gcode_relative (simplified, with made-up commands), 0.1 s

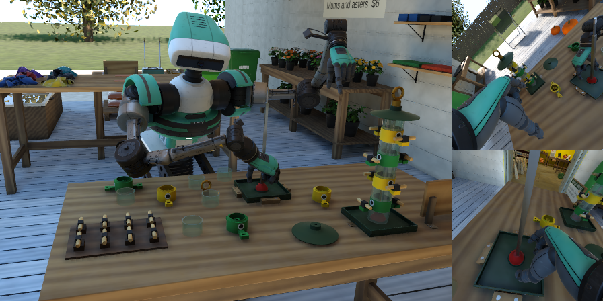R 536 37 54, -37 21 -90, 48 88 1, 47, tips 15 5 124, 15 89 126, 6 44 74, -9 40 66, -21 39 60. L 557 301 340, 0 0 -100, -88 48 0, 72, tips 15 12 123, 15 -106 124, 6 -43 74, -10 -40 66, -21 -39 60. Base. Camera 1486 -736 546, -79 52 -31, 54 84 3

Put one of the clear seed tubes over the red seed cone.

T1 G91 G1 X10.6 Y-18.5 Z6.1 A-0.1 B0.2 C-3.0 S48.5
T2 G91 G1 X0.0 Y0.0 Z0.0 A0.0 B0.0 C0.0 S71.5
